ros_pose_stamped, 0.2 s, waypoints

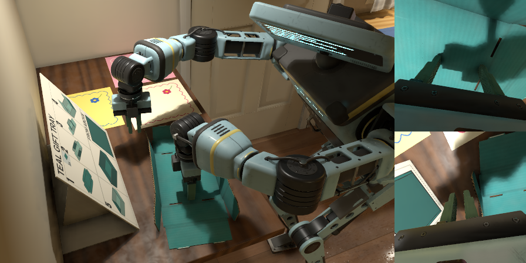R 677 -163 74, 0 0 -100, -99 12 0, 16. L 565 57 15, 0 0 -100, 10 99 0, 76. Base. Camera 768 739 823, -24 -72 -65, -95 30 2
right_pose: {position: {x: 0.6769, y: -0.1632, z: 0.0736}, orientation: {x: 0.664, y: -0.747, z: 0.001, w: 0.001}}
right_gripper: {position: 0.0157}
left_pose: {position: {x: 0.5653, y: 0.0571, z: 0.0148}, orientation: {x: -0.051, y: -0.999, z: 0.000, w: 0.002}}
left_gripper: {position: 0.0760}
base: {forward: 0.0000, left: 0.0000, turn_left: 0.000}

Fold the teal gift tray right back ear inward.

right_pose: {position: {x: 0.6740, y: -0.1635, z: 0.0472}, orientation: {x: 0.664, y: -0.748, z: 0.000, w: 0.001}}
left_pose: {position: {x: 0.5665, y: 0.0585, z: 0.0061}, orientation: {x: -0.047, y: -0.999, z: -0.004, w: 0.003}}
